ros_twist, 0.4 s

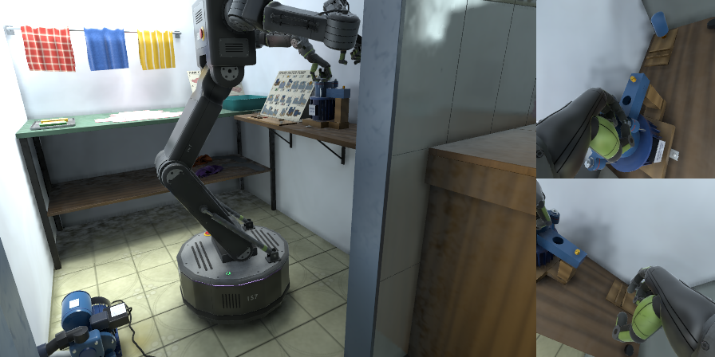R 473 -185 1035, 0 0 -100, 99 13 0, 23, tips 17 21 106, 17 73 107, 6 44 74, -10 40 66, -21 39 60. L 496 71 963, 0 1 -100, -82 57 0, 0, tips 18 -37 104, 19 -56 105, 7 -44 71, -9 -40 62, -21 -39 56. Base. Camera -329 -1296 1027, 35 88 -32, 93 -38 -3

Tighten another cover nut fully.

right_twist: {linear: {x: 0.000, y: 0.001, z: 0.000}, angular: {x: 0.00, y: 0.00, z: 0.00}}
right_gripper: {position: 0.024}
right_thumb: {thumb_x: 0.000, thumb_y: 0.000, thumb_z: 0.000}
right_index: {index_x: 0.000, index_y: 0.000, index_z: 0.000}
right_middle: {middle_x: 0.000, middle_y: 0.000, middle_z: 0.000}
right_ring: {ring_x: 0.000, ring_y: 0.000, ring_z: 0.000}
right_little: {little_x: 0.000, little_y: 0.000, little_z: 0.000}
left_twist: {linear: {x: 0.001, y: -0.002, z: 0.000}, angular: {x: 0.01, y: 0.00, z: -1.20}}
left_gripper: {position: 0.000}
left_thumb: {thumb_x: 0.000, thumb_y: 0.001, thumb_z: 0.004}
left_index: {index_x: -0.002, index_y: 0.000, index_z: 0.005}
left_middle: {middle_x: 0.000, middle_y: 0.000, middle_z: -0.007}
left_ring: {ring_x: -0.002, ring_y: 0.000, ring_z: -0.006}
left_little: {little_x: -0.002, little_y: -0.004, little_z: -0.009}
cmd_vel: {linear: {x: 0.000, y: 0.000}, angular: {z: 0.000}}
